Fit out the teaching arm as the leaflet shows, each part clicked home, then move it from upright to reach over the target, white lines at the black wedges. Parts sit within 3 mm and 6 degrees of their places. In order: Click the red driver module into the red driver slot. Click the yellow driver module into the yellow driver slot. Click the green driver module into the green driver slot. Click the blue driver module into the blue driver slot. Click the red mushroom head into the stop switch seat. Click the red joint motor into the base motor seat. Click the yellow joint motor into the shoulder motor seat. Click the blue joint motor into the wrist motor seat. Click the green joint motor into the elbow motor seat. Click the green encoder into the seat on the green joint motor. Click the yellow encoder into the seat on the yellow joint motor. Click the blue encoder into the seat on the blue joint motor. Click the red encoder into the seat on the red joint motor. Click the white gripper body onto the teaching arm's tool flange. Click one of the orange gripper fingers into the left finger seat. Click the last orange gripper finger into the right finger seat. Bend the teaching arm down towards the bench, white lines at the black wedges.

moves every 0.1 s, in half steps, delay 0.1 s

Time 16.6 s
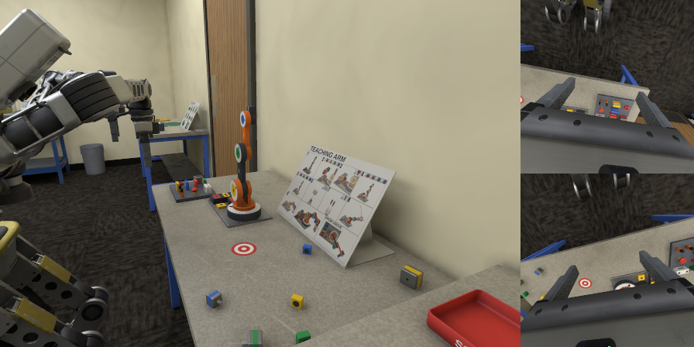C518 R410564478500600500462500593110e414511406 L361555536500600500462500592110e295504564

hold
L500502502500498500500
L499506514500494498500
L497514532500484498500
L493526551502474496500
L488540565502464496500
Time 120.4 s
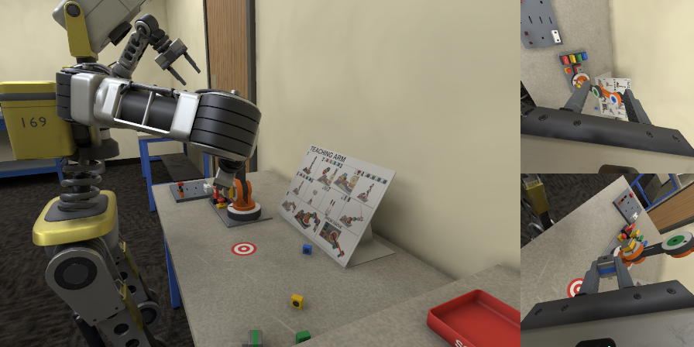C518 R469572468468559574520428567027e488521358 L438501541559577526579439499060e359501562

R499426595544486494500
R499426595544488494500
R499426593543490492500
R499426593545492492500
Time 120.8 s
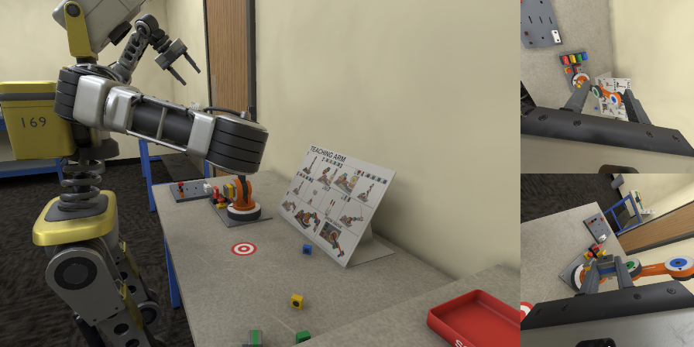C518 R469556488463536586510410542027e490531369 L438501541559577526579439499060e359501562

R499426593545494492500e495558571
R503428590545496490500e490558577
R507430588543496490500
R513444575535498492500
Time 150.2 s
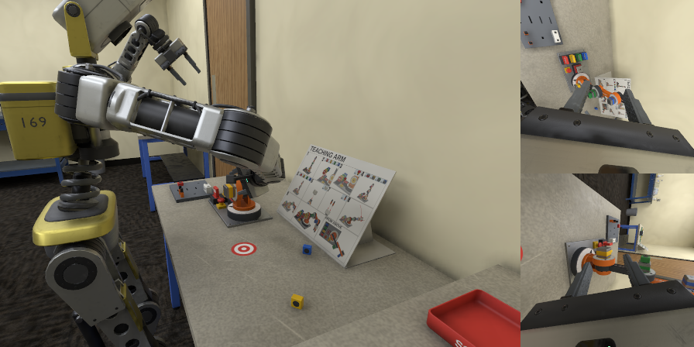C518 R483583470454548575456414527056e491524367 L438501541559577525579439499060e359501562

R545544401477498468500
R545544401477498468500
R544544399477496468500
R546542399477496468500
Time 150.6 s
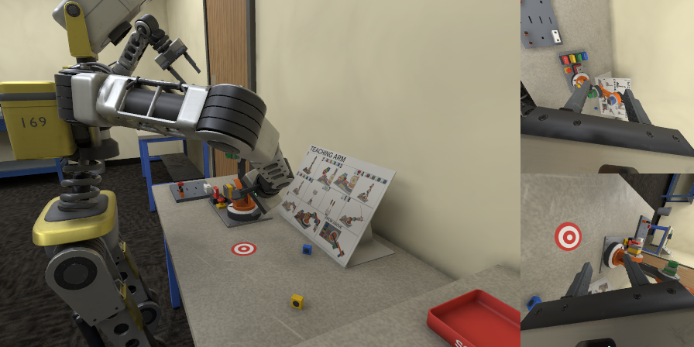C518 R492593448467569565437433539056e488516356 L438501541559577525579439499060e359501562

R546542399475496468500e480478460
R546542399475494470500
R546542397475494470500
R546542397473494471500
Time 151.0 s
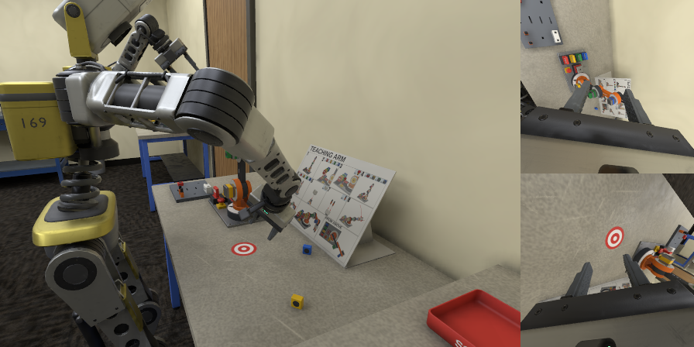C518 R502601426483585550423457547056e484512348 L438501541559577525579439499060e359501562

R546540399473494473500e479502470 Le498500500
R546540399473494473500e472518465
R546542397471494473500e470524465
R546544399471492473500e473528471
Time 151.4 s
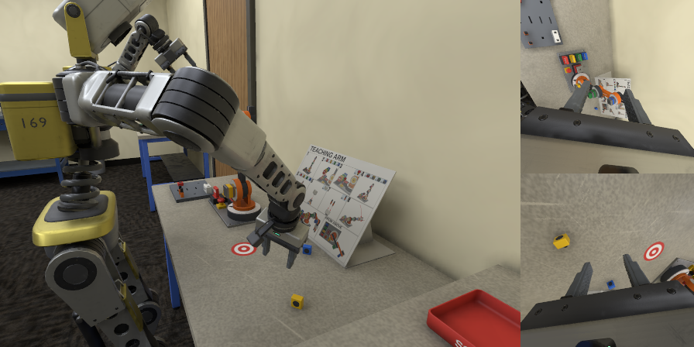C518 R512610404499595531414483549056e479514341 L438501541559577525579439499060e359501562

R540546418476494478500e487524487
R531548443483496486500
R518532474491498493500
R505514491
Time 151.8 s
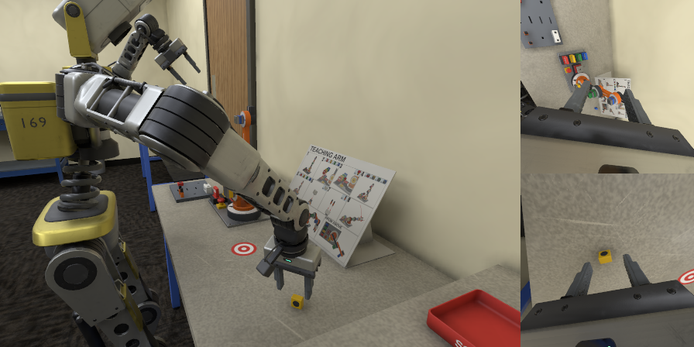C518 R519619391509598519412499547056e477518340 L438501541559577525579439499060e359501562

hold
R500500500
hold
R503516506
R505536510
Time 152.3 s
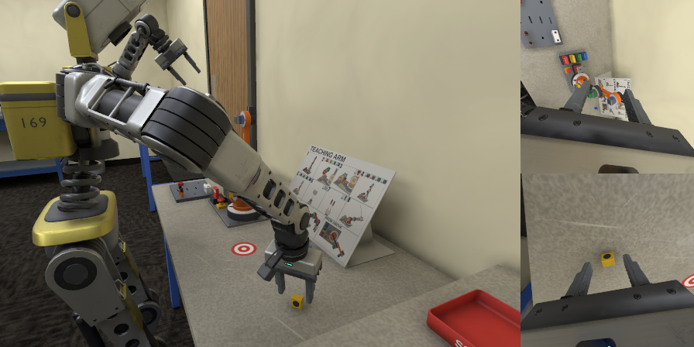C518 R519620391510598519412500547056e478519341 L438501541559577525579439499060e359501562

R505542512e510530519
R505536508
R502522502500500498500
hold
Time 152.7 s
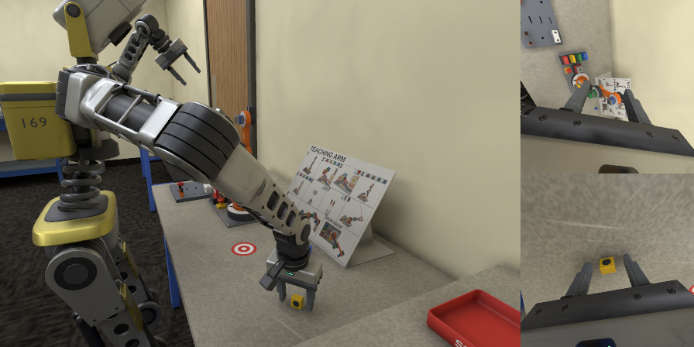C518 R520628393509598519412500547056e480524345 L438501541559577525579439499060e359501562

hold
hold
R500500500500500500460
R500500500500500500460
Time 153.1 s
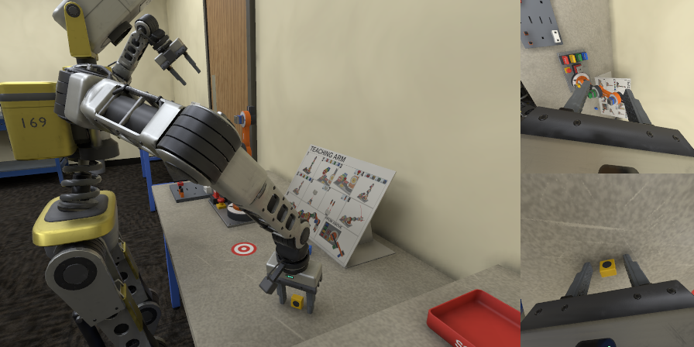C518 R520628393510598519412500547054e480524345 L438501541559577525579439499060e359501562

R500500500500500500460
R500500500500500500475
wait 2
R500498502
R495484511502500502500
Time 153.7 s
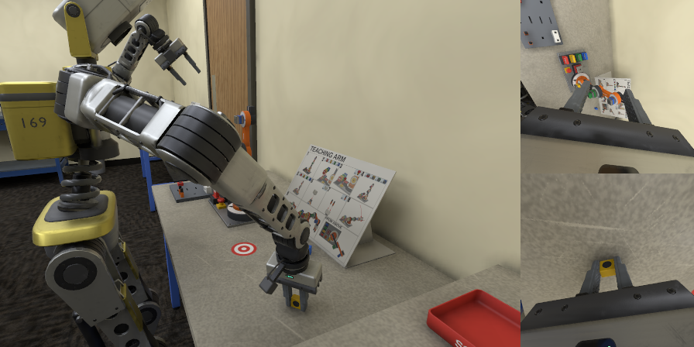C518 R520628393510598519412500547025e480524345 L438501541559577525579439499060e359501562

R488466525504498504500
R473466557511496509500
R457478593517496514500
R445486614524494520500
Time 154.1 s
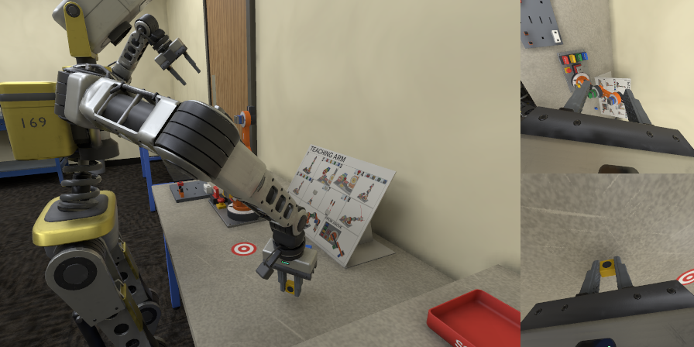C518 R514622405504596526411491545025e481523345 L438501541559577526579439499060e359501562

R438490621526496522500
R434492621528498523500e520522540
R429492620528498523500
R427492616528500523500
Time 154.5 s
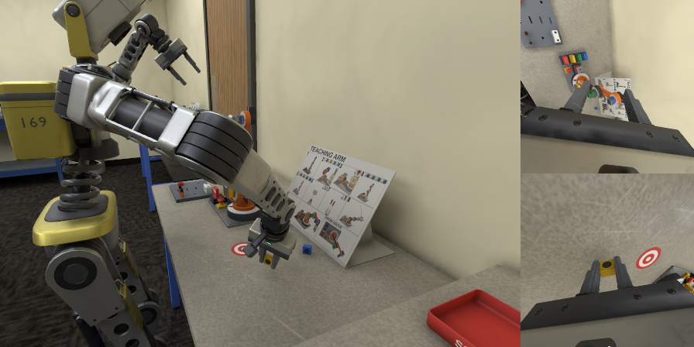C518 R500620431487589545413468539025e485528354 L438501541559577525579439499060e359501562

R423490614529502525500
R421484612529504527500
R420480610529506527500
R420478606529508529500
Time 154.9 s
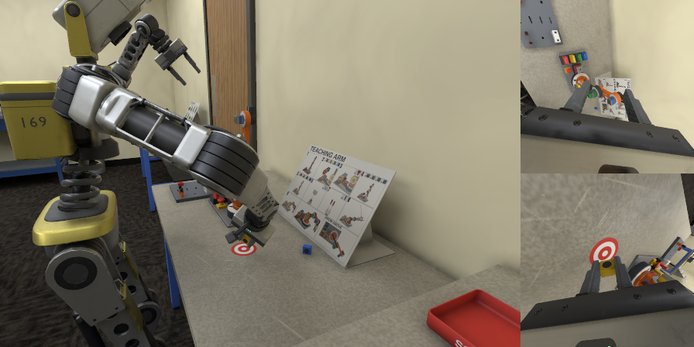C518 R483617455473573562423445532025e486537362 L438501541559577525579439499060e359501562

R422474602531510531500
R429470597529512531500
R435468591527514531500
R440468584525514534500
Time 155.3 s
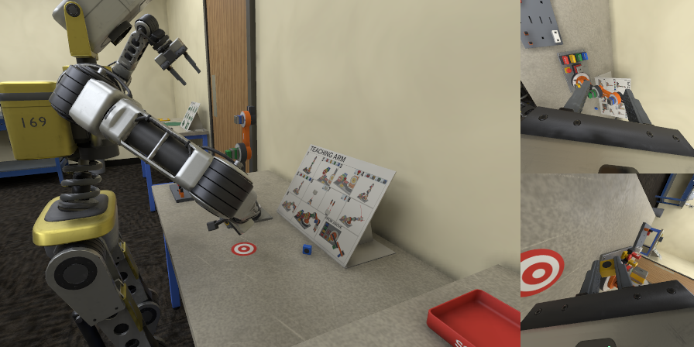C518 R468611477464551578441423523025e482550370 L438501541559577525579439499060e359501562

R445468578525516534500
R453468571525518534500
R460472564523520534500
R470478559521520532500
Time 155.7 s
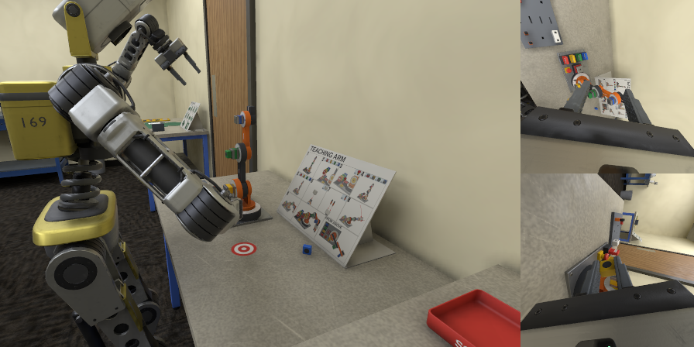C518 R457604492465526590465407513025e471564376 L438501541559577525579439499060e359501562

R477482554519520532500
R485486548517520534500
R492488543515522535500
R508492537513518527500
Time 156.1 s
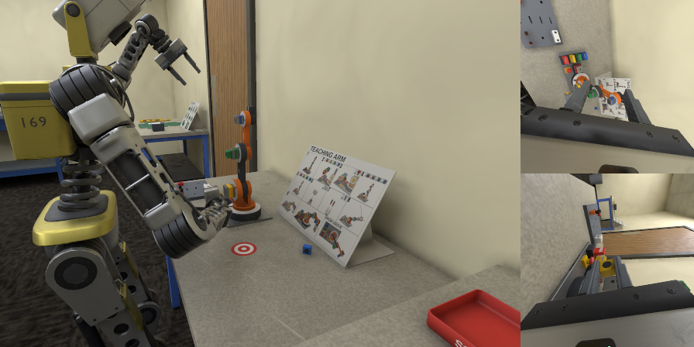C518 R454601503475506597491400504025e457575382 L438501541559577525579439499060e359501562

R525496532508512517500
R524498520505506510500
R511498509
hold
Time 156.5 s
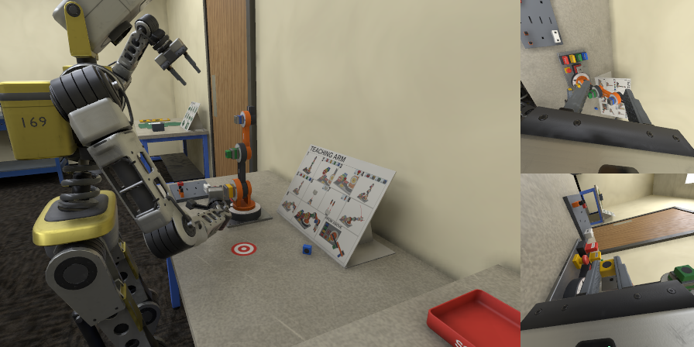C518 R458601508481500598500400500025e453578387 L438501541559577525579439499060e359501562

hold
hold
R502500502
R506500503
R511500505500498500500
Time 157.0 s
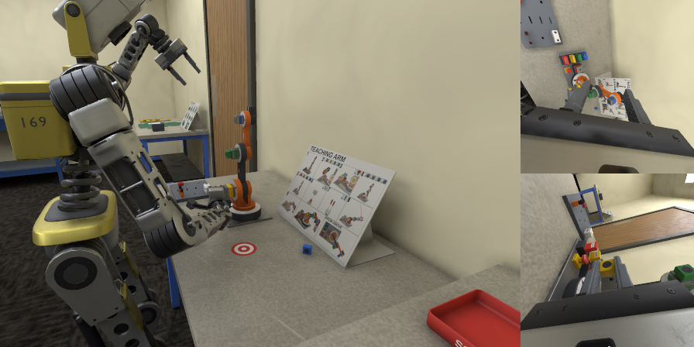C518 R458601508481500598500400500025e454577387 L438501541559577525579439499060e359501562

R511500505
R509500505
R510500503
R510500503
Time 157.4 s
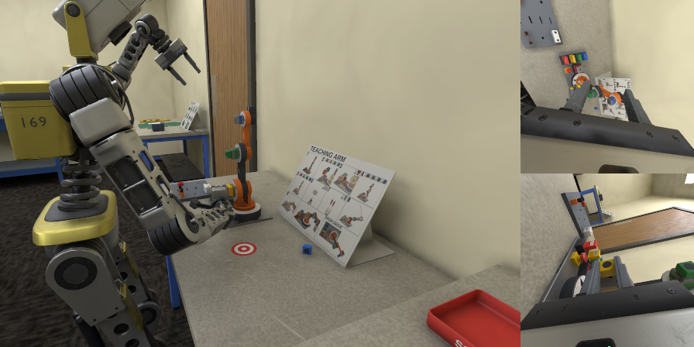C518 R461601509480500598500400500025e455577389 L438501541559577525579439499060e359501562

R511500505
R511500505
R511500505
R513500505
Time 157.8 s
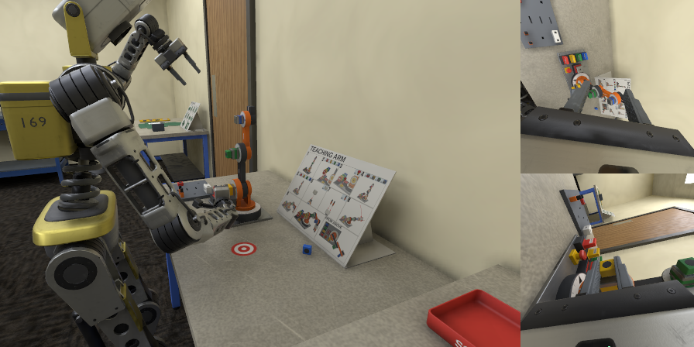C518 R463601510480500598500400500025e456576390 L438501541559577526579439499060e359501562

R510500503500502498500
R512500503498504498500
R517500504
R520500504500504500500
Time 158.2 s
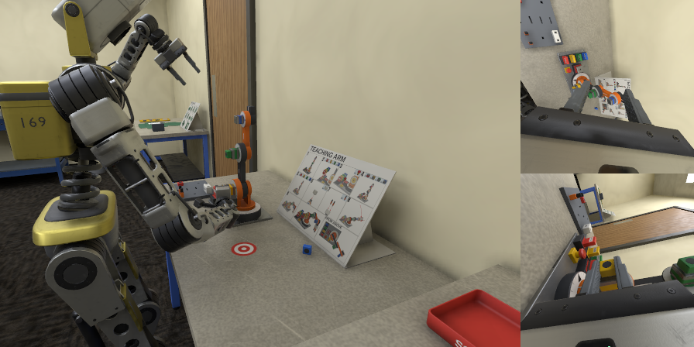C518 R463601510480501598499400500025e457576391 L437501541559577526579439499060e359501562

R525500506500506500500
R529500507
R531498507498508498500
R533498507
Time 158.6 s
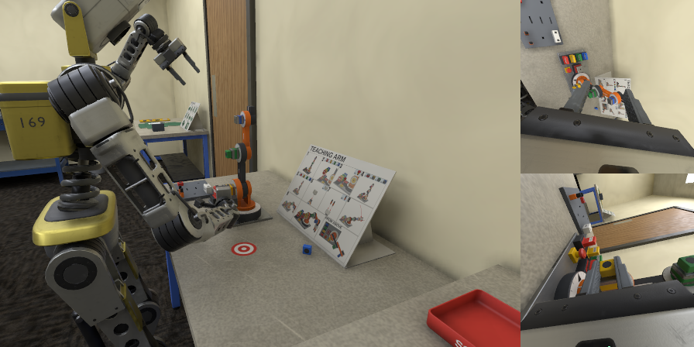C518 R463601510480500598500400500025e457576391 L437500541559576526579439499060e359501562

Re499502506
hold
hold
R512500503500504500500
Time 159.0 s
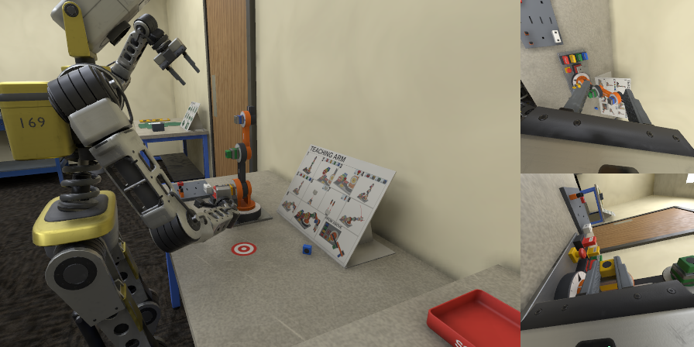C518 R463601510480500598500400500025e456577391 L437500541559576526579439499060e359501562

R496500500500500500500
R492500499500498500500
R492500499
hold
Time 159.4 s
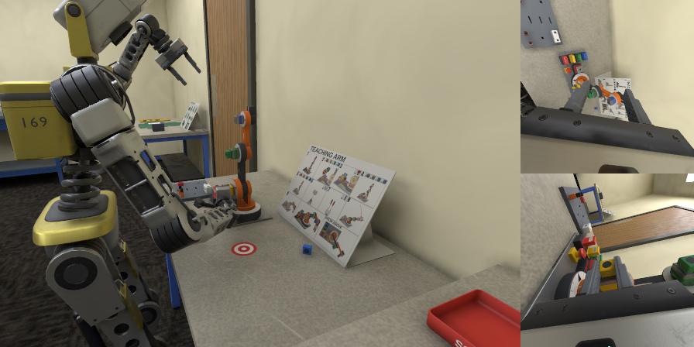C518 R463601510480500598500400500025e456577390 L438501541559577525579439499060e359501563

hold
R500500500500500500500
hold
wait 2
R498500500500500500531
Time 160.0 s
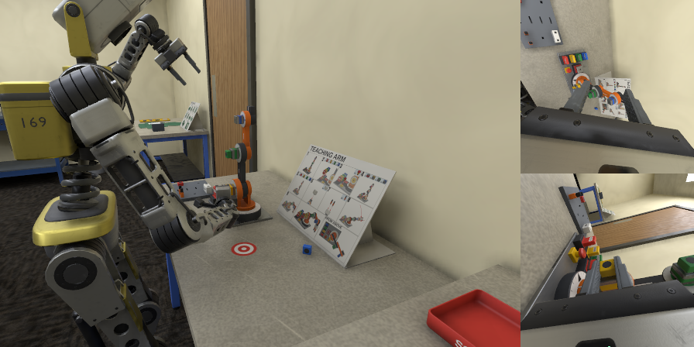C518 R463601510480500598500400500025e455577390 L438501541559577525579439499060e359501562

hold
hold
hold
R502500498
R508502477495498494500
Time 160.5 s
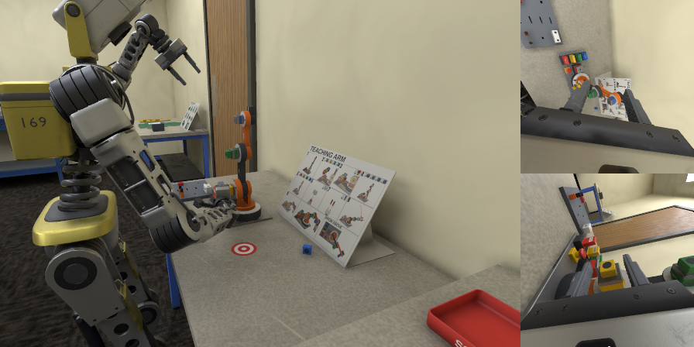C518 R463601510480500598500400500056e455577390 L438501541559577525579439499060e359501562

R519506450491498489500
R544512433480500476500
R566516431468498463500
R580518434461496456500e608400453
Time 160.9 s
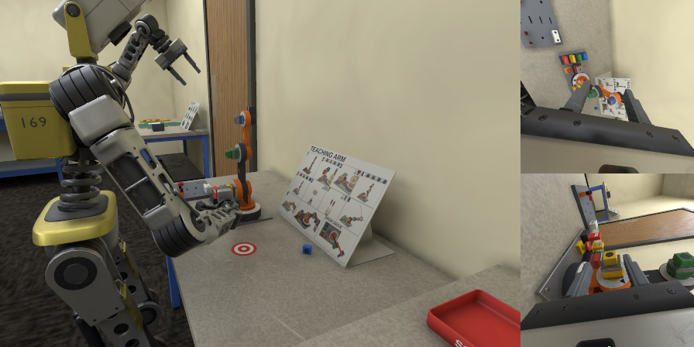C518 R469602499481514597487402511056e467569378 L438501541559577525579439499060e359501562

R582520436459494454500e612378473
R584522433459492456500e602364494
R586522431460490458500e586360514
R588520431458486458500
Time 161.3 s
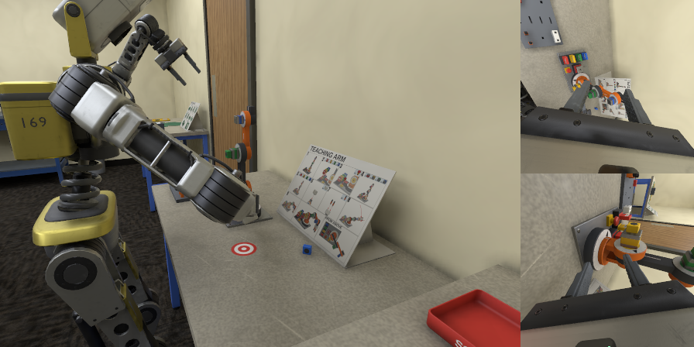C518 R487607485487547587455419537056e488541376 L438501541559577526579439499060e359501562

R588520431456482460500
R588518431454480462500
R585518429454478462500
R585518429452474467500
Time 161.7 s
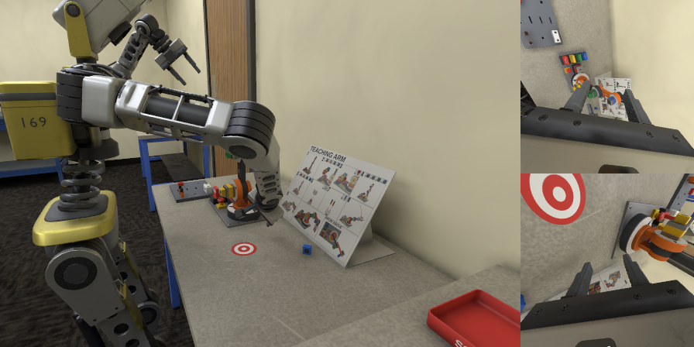C518 R506610470495575566430450550056e496517385 L438501541559577526579439499060e359501562

R585518429451472471500
R586516431451472473500e499468552
R584518431451470475500e500498536
R571528443458476480500e499524526 Le502500500
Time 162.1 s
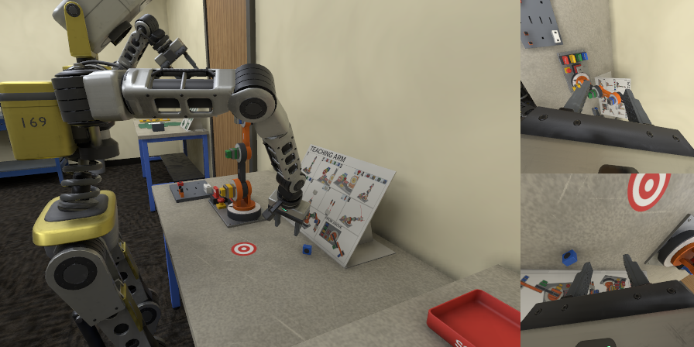C518 R524614455503593537413485546056e496510395 L438501541559577526579439499060e359501562

R551536463469482487500e496542519
R528530481483490494500
R509514493494496499500
hold
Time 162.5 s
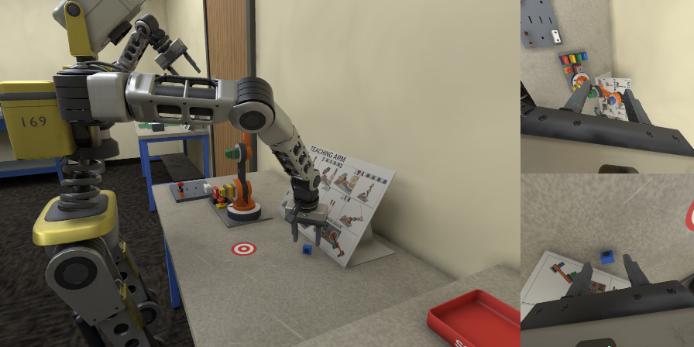C518 R534619447508598520407500537056e495516397 L438501541559577525579439499060e359501562

hold
hold
hold
R499522506
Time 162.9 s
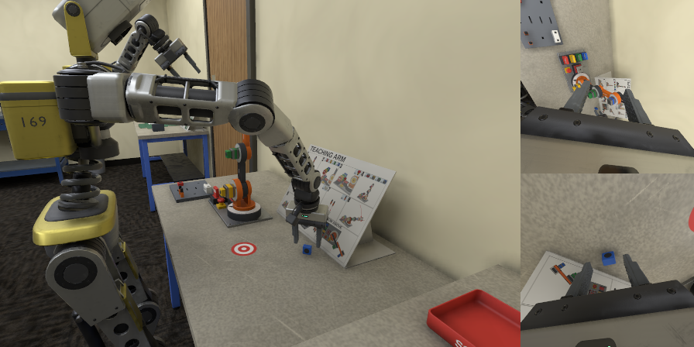C518 R534619447508598520407500537056e495516397 L438501541559577525579439499060e359501562

R499542512500502500500e493546509
R499544512e493556507
R503532508e492544503
R502518504e494524501
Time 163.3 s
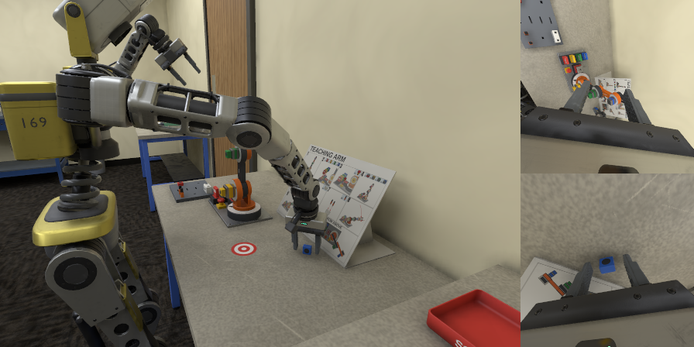C518 R534627449508598519407500538056e494526399 L438501541559577525579439499060e359501562

Re498510500
hold
hold
R500500498500500500460
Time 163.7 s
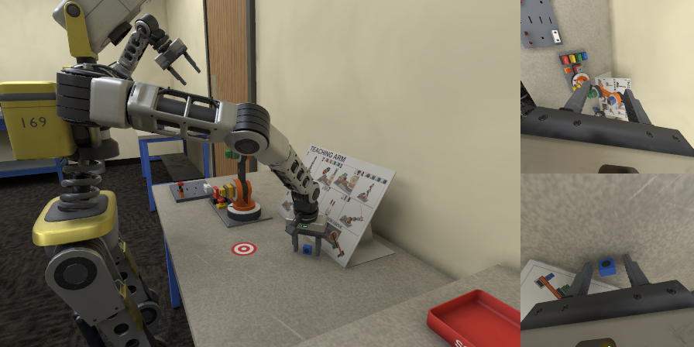C518 R534628450508598519407500538056e493527399 L438501541559577525579439499060e359501562

R500500498500500500460
R500500500500500498460
R500500500500500500490
R500500502500500500490
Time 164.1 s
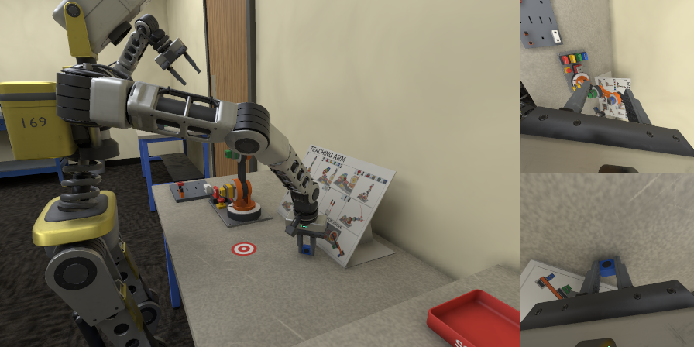C518 R534628449508598519407500538025e494527399 L438501541559577525579439499060e359501562

R500500500500500500490
R498496500500498500500
R494476503498490498500
R489458507497476494500e508462483
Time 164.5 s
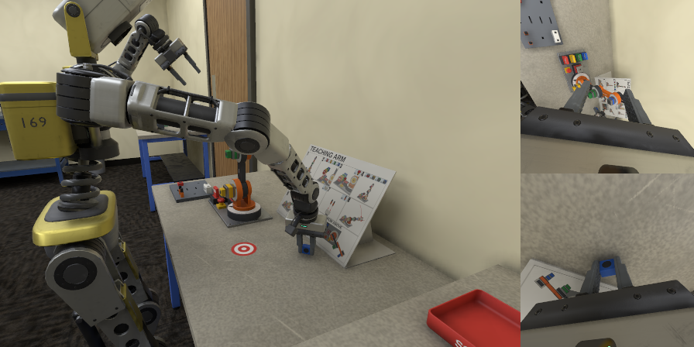C518 R533627450508598519406501535025e494525398 L438501541559577525579439499060e359501562

R479450512495454490500e507462473
R472454517493436487500e505474473
R468454521492428485500e503480474
R466456521492428485500e504480483
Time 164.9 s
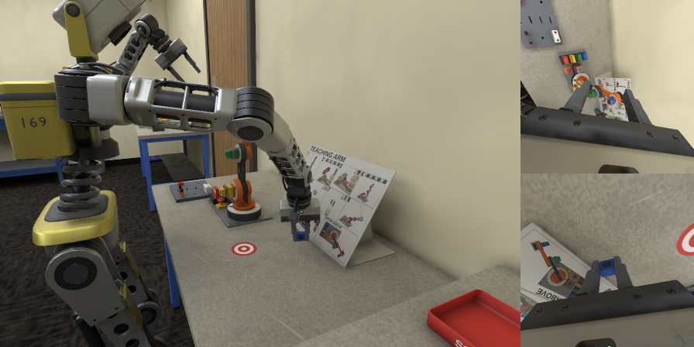C518 R528616453509598518401511493025e495518393 L438501541559577525579439499060e359501562

R466458519491428487500e503478492
R464458520491428487500e501480488
R466458521493428487500
R464460522491428487500
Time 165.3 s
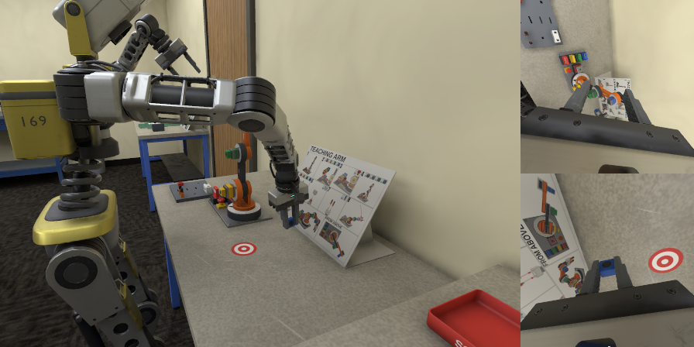C518 R520607457510598518421519442025e496514391 L438501541559577526579439499060e358500562

R464460522490426485500
R464458522491426487500
R464460520491428487500
R464460522491428487500
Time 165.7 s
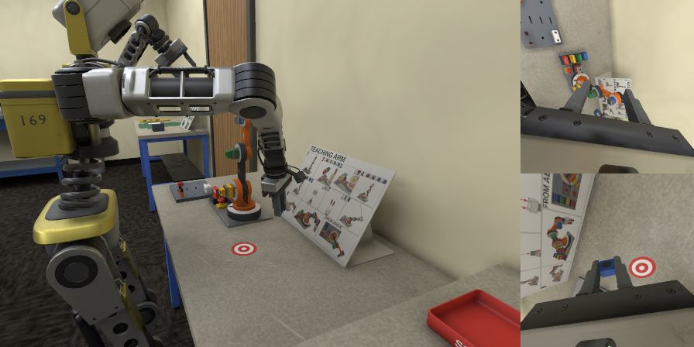C518 R513598462511598516465519408025e496507392 L438501541559577525579439499060e358500562

R464458522491428487500
R464458522489428487500
R464460522489426487500e494466521
R464460522489426489500
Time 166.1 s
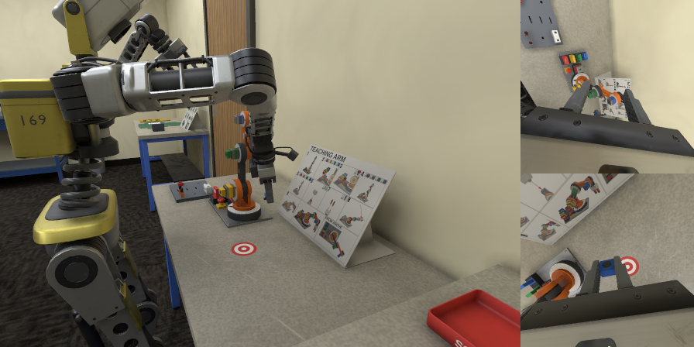C518 R505589467513598515520513403025e495500395 L438501541559577525579439499060e359501562

R464458522489428489500
R466458523489428489500
R466460525489428489500
R466460525489426489500
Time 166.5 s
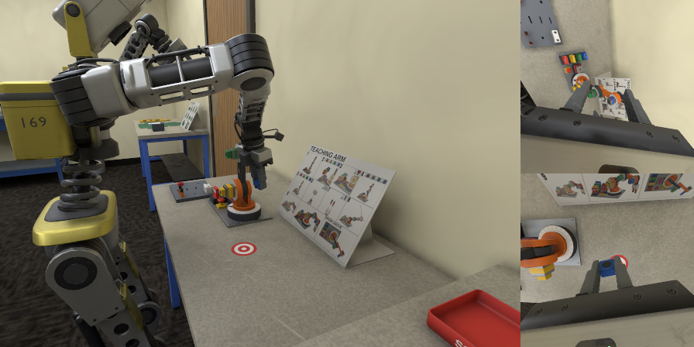C518 R497580472513598514568501427025e494495399 L438501541559577525579439499060e359501562

R467460527489426489500
R467460527487428489500e487472529
R469460529487428489500
R469460531489426489500
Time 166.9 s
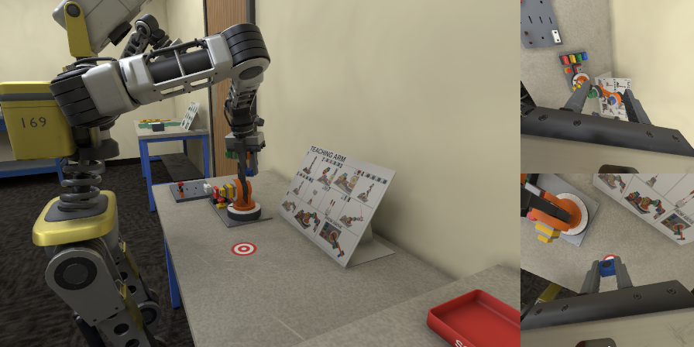C518 R490571478514598513596490473025e491490405 L438501541559577525579439499060e359501562

R469460531489426489500
R471462531487428489500
R471462533487428489500
R471462535487426489500
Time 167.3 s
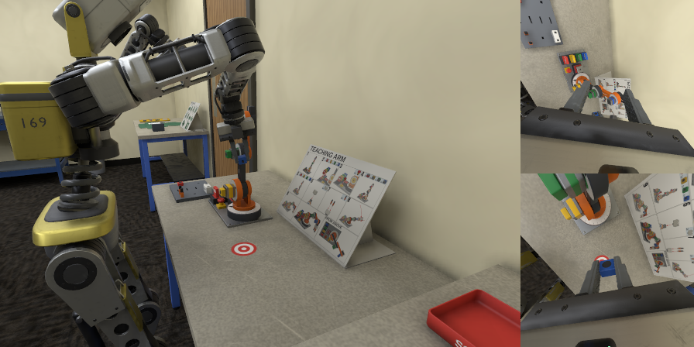C518 R484563484516598512594482528025e489487411 L438501541559577526579439499060e359501562

R471462535487426491500
R473462535487428491500
R473462537487428489500
R473462537485426489500
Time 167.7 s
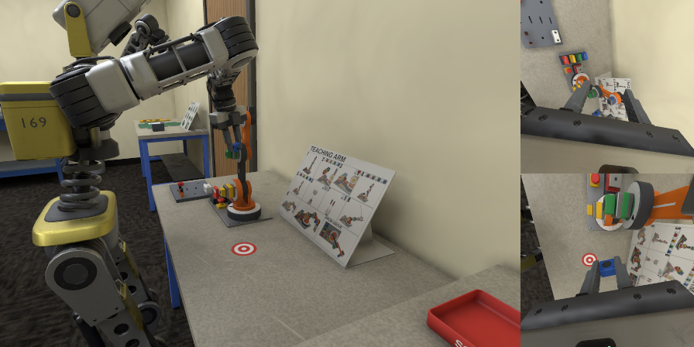C518 R478555492517598511565481574025e485485418 L438501541559577526579439499060e359501562

R473462537485426491500e475486537
R473464537485428491500
R473462537485428491500
R475462537485426491500
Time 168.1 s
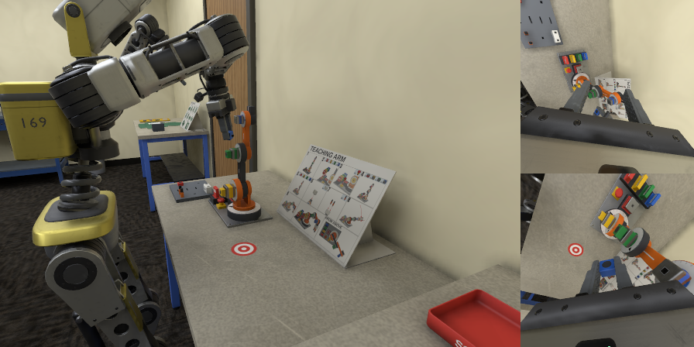C518 R472547500518598509515488598025e480483426 L438501541559577526579439499060e359501562

R478462538485426491500
R482464540487430491500
R498472536489448495500
R513480531494468497500
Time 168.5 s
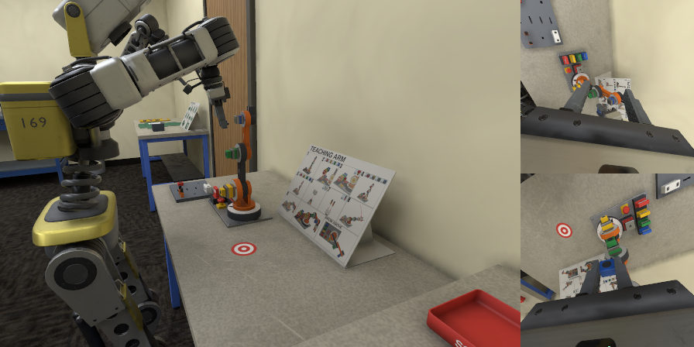C518 R469539508519598508467498594025e474482433 L438501541559577526579439499060e359501562

R514490519496484498500
hold
hold
hold
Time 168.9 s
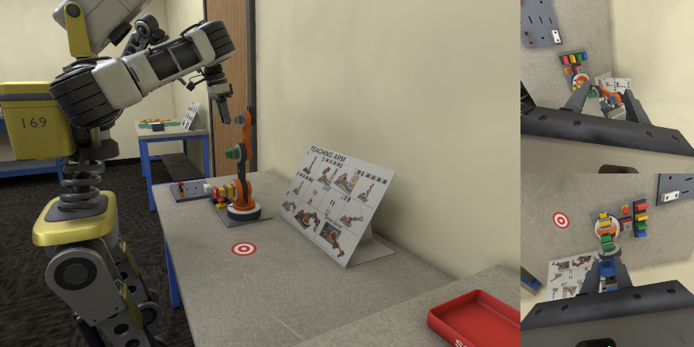C518 R470538511519598508461500592025e473483435 L438501541559577525579439499060e359501562

hold
hold
R500500502
R502500502
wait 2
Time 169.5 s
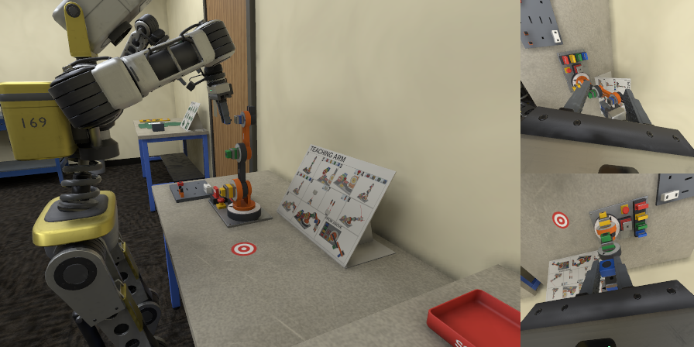C518 R471538511519598508461500592025e473483435 L438501541559577525579439499060e359501562

hold
R502500502
R504500504
R507502505500498502500
R509502505
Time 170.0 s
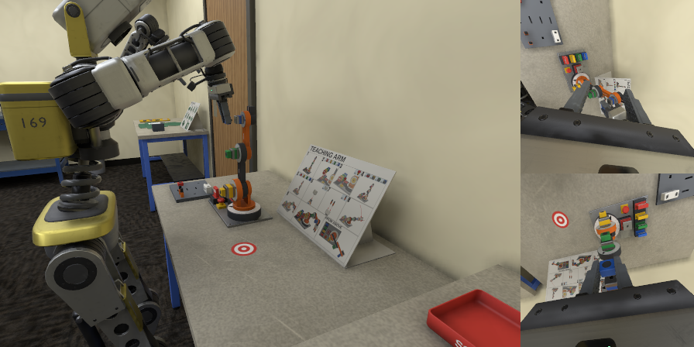C518 R471538511519598508461500592025e473484436 L438501541559577525579439499060e359501562

R508500503
R508500503
R511500505
R511500505
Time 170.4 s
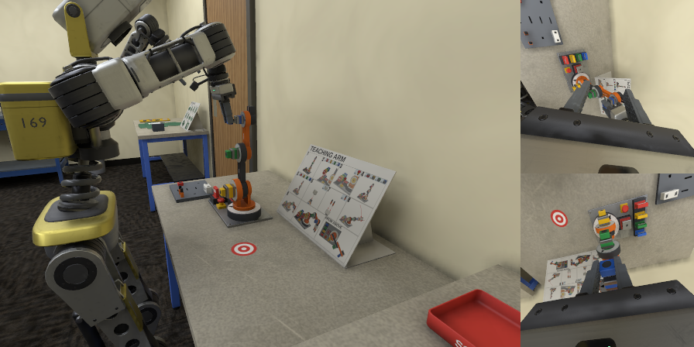C518 R473538512518598508460500592025e473485436 L438501541559577525579439499060e359501562

R508500503
R511500505
R511502505
R512500503502502498500
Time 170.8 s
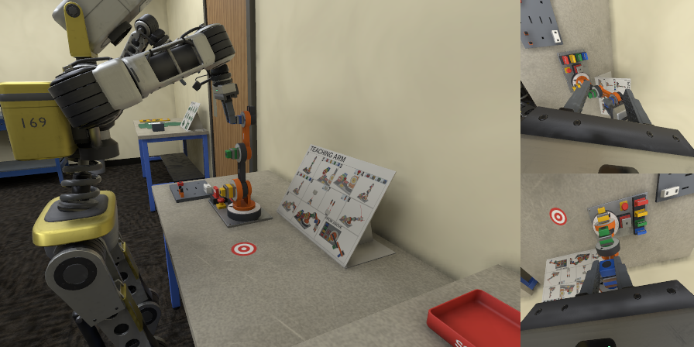C518 R475538513518598508460500592025e472485437 L438501541559577526579439499060e359501562

R517500504502502496500
R520498504502502496500
R527498505504502496500
R531496505
